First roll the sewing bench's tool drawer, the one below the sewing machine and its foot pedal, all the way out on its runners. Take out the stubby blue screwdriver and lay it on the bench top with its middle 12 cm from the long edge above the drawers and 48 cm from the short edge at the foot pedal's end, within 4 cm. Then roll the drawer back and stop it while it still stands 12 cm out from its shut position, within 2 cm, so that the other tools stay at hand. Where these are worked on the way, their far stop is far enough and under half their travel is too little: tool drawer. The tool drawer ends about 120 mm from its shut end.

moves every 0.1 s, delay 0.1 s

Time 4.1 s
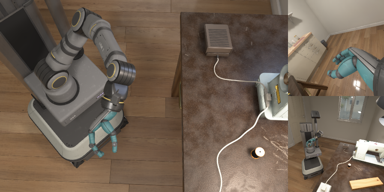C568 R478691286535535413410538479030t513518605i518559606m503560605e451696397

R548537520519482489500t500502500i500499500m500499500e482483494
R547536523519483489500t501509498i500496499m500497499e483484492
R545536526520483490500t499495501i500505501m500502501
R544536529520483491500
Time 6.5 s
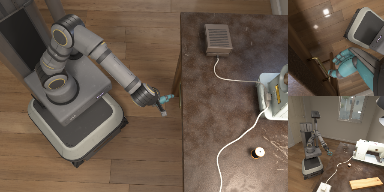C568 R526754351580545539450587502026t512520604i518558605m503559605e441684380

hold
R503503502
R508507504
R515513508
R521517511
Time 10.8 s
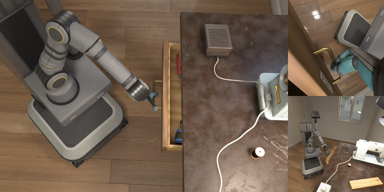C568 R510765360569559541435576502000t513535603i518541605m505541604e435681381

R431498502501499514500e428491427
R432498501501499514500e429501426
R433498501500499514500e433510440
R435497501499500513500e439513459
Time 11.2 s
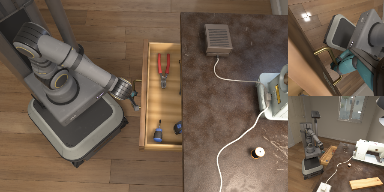C568 R490765361561568542425566503000t513535603i518541605m505540604e414677363

R441497501499500511500
R452497500499500509500
R464497500499500507500
R477497500
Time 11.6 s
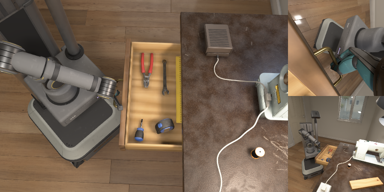C568 R472765361552575541417556502000t513536603i518541605m505540604e398681352

hold
hold
hold
hold
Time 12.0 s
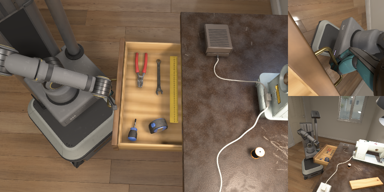C568 R467765361550577540415553502000t513536603i518541605m505540604e394682352

R496497499
R494497499
R491497499
R489497499
R489497499
R488497499
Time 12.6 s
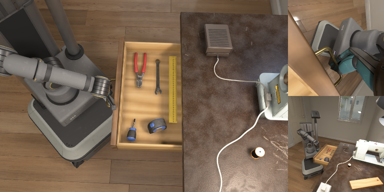C568 R465765361550577541415553502000t513536603i518541605m505540604e393682352

R488497499
R500499499
R501498499
hold
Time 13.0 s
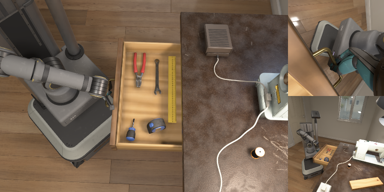C568 R464765361550577540416554502000t513533604i517539604m505539604e391683351

hold
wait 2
R499497499t502517493i498487494m499495497
R499496499t500504499i500497499m500499500
Rt500499500i499500500m500501500
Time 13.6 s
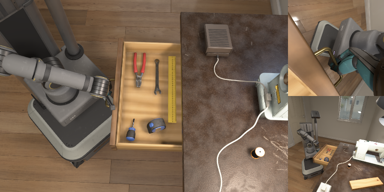C568 R465765361549577541415553502000t513534603i518541605m504540604e392682352

R500497499t500499499i499500499
Rt500498500i499500499m500501499
Rt500498500i500500499m500501499
Rt500492500i500509499m501508499
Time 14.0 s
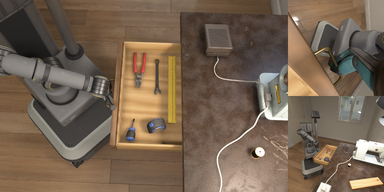C568 R465765361549577541415553502000t513532603i518543605m505544605e392682352

Rt500492501i500514500m500512500
Rt500494501i500511500m499512499
Ri500505501m498506500
R499498499t500496500i500503500m499504500
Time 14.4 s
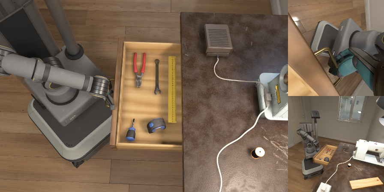C568 R465764361549577541415553502018t513525604i518555605m505555604e392682352

R498495498t500496500i500503500
R495488495t500496500i500504500m500503501
R492476491497498500500t500493500i500507500m499506500
R490463487494494499500e476511497
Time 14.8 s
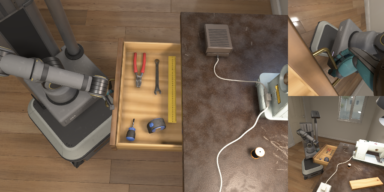C568 R464763361549577541415553502026t513521604i518559605m504559605e391683352

R491453485489490499500m500504500e477511497
R494450483485486498500e483509497
R499453482483484499500e493504499
R504460481482482499500t500496500i500503500m500504500e501499500
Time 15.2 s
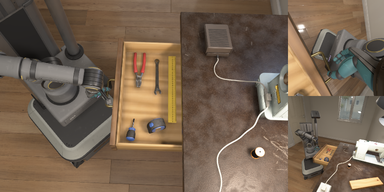C568 R461749356546581537417554487035t513516604i518564605m504563605e384686351

R510468480482481499500t500490500i500509500m500509500e509495501
R516476479482481500500t500485500i500514500m500514500e515492502
R521483477482481500500t500483500i500517500m500517500
R524488476482481500500t500482499i500516499m500518500
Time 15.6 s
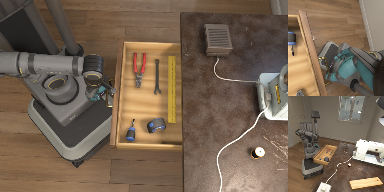C568 R464739350541587529422550461057t512505604i518575605m504574605e385685351

R525492475483480501500i500511499
R525495475483480501500i500506499
R525498475484480502500e521492506
R524501476484479502500e519493505
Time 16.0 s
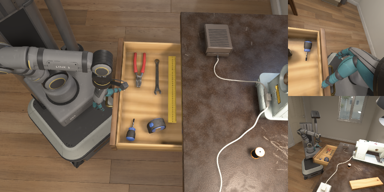C568 R471737342534592521433539437081t512490603i518589604m504589605e392682353

R523503476485479502500e518494505
R522505476485479503500e516495506
R521507476485479503500
R519510476485479504500
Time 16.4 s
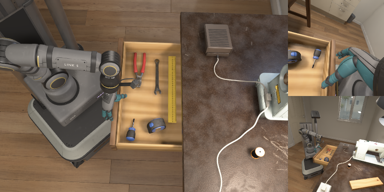C568 R478738334528595513448526419081t512489603i518589604m504589605e398680355

R518512476486479504500
R517513476486479505500
R516513478487479505500
R514512480489481505500
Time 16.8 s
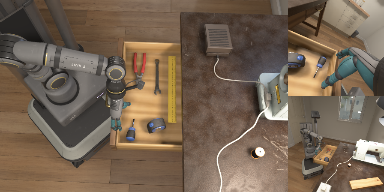C568 R484742327521598504467511406081t512489603i518589604m504589605e403678358

R511510484492485504500
R507507488494490503500
hold
hold
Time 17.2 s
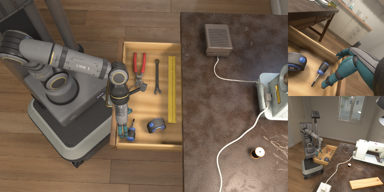C568 R487745322517599498483501402081t512489603i518589604m504589605e406678360

hold
hold
R501507500
R502516500500500499500
R503529500
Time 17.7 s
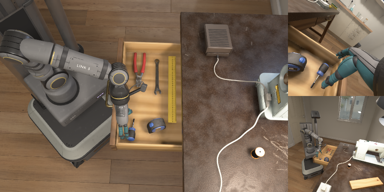C568 R487745322517599497484500401081t512489603i518589604m504589605e407678360

R504537499500499499500
R504536499
R503531499
R502523499
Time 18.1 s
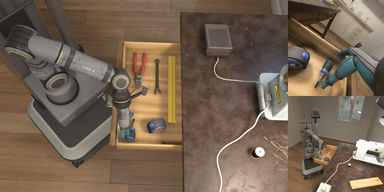C568 R488755322517598497484500401081t512489603i518589604m504589605e412677364

R501518499
R501515499
R501513500
R501511500
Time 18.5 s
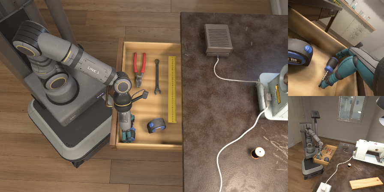C568 R489762322517598497484500401081t512489603i518589604m504589605e417677367

R501508500
hold
hold
hold
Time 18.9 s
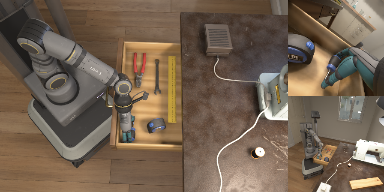C568 R489765322517598497484500401081t512489603i518589604m504589605e419677369

Rt500502501i500494501m500497500
Rt500505501i500491501m500495500
Rt500504501m500495500
Rt500505501i500499500m500495500
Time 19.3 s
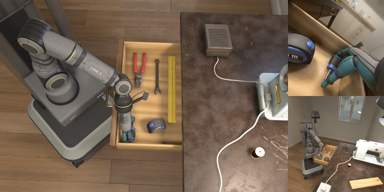C568 R489765322518598497484500401080t512492604i518583605m504586605e420677369

Ri500502500m500495500
Rt500503500m500495500
Rt500503500m500495500
Rm499500500
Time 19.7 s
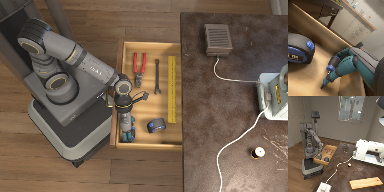C568 R489765322518598497484500401073t512497605i518584605m504581605e420677369

Rt500502499m500501500
Rt500503500
Rt500504500
Rt500505500
hold
Rt500504500
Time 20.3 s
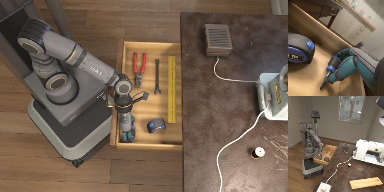C568 R489765322518598497484500401067t513503605i518584605m504581605e420677369

Rt500504500
Rt500504500
Rt500504500
Rt500504500
Rt500504500
hold
Rt500504500
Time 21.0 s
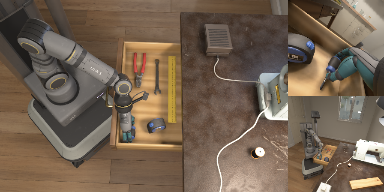C568 R489765322518598497484500401061t513509605i518584605m504581605e419677369

hold
Rt500503500
Rt500503500
hold
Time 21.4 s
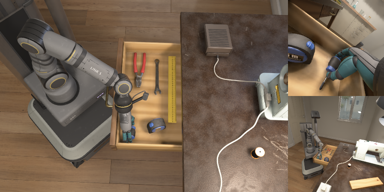C568 R489765322518598497485500401058t513512605i518584605m504581605e419677369

hold
Rt500502500
hold
Rt500502500
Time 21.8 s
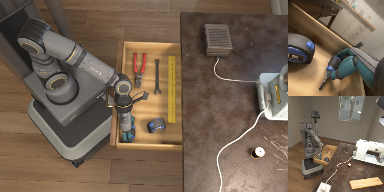C568 R489765322518598497484500401056t513514605i518584605m504581605e419677369

Rt500502500
Rt500502500
Rt500502500
hold
Rt500502500
Rt500499500i500498501m500499500
Rt500503499i500495501m500498500
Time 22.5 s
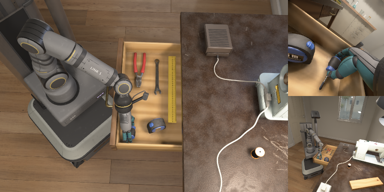C568 R489765322518598497485500401055t513515605i518584605m504581605e419677369

Rt500509498i499491501m500496500
Rt501514497i499490501m500495500
Ri500492501
R500500499t501512498i500491501m500494500
Ri500491500
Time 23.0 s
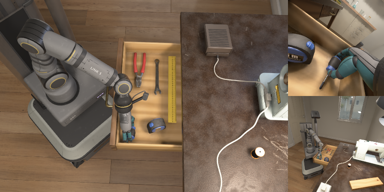C568 R489765322518598497484500401048t513518604i518578606m503578605e419677369

hold
Rt501512497
hold
hold
R499494500500499500500
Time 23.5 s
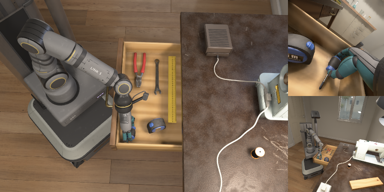C568 R489765322518598497484500401047t513518604i518578606m503578605e419677369

R498486500499498500500
R497471500498497500500
R497458500497495501500e465501472
R501448501495491501500
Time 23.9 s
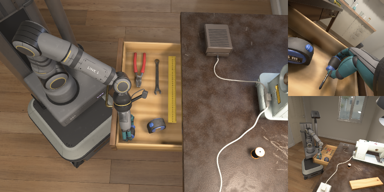C568 R489760322518598496487499401047t513518604i518578606m503578605e416677367

R506444501492487502500
R515450502490483503500
R523458502488481503500
R530469503487479504500
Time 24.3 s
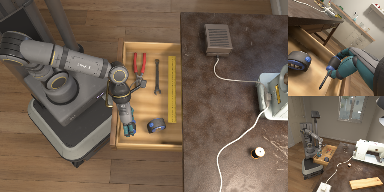C568 R491744322516598491500491400047t513518604i518578606m503578605e406678359

R534477503486478504500
R537484503486478505500
R538488502486478506500
R538490502487479507500
